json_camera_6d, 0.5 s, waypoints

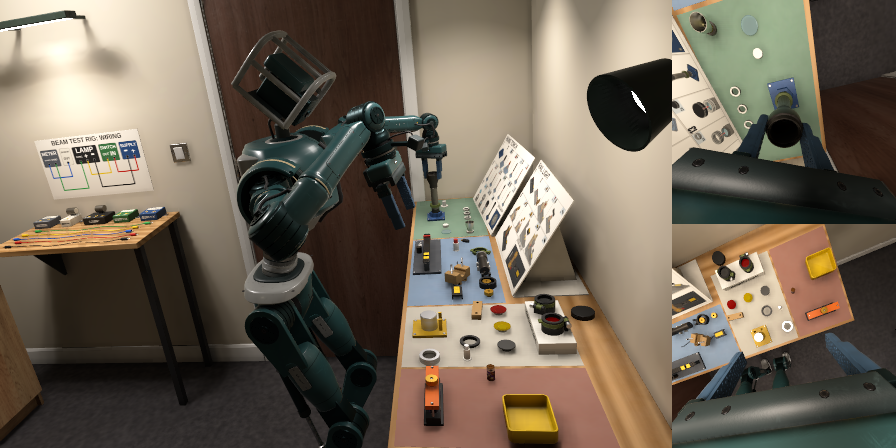R 142 -24 1078, 40 89 23, -30 36 -88, 110. L 375 -188 1999, 14 93 34, -80 -10 60, 44. Base. Camera 723, -14 -93 -34
{"right": {"position": [0.142, -0.024, 1.078], "rotation": [0.866, -0.281, -0.414, -0.305, 0.360, -0.882], "gripper": 0.110}, "left": {"position": [0.375, -0.188, 1.999], "rotation": [-0.589, 0.351, -0.728, -0.796, -0.097, 0.597], "gripper": 0.044}, "base": [0.000, 0.000, 0.000]}

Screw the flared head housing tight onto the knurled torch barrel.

{"right": {"position": [0.142, -0.024, 1.078], "rotation": [0.866, -0.281, -0.414, -0.305, 0.360, -0.882], "gripper": 0.110}, "left": {"position": [0.375, -0.187, 2.000], "rotation": [-0.979, 0.068, 0.195, 0.159, -0.351, 0.923], "gripper": 0.038}, "base": [0.000, 0.000, 0.000]}
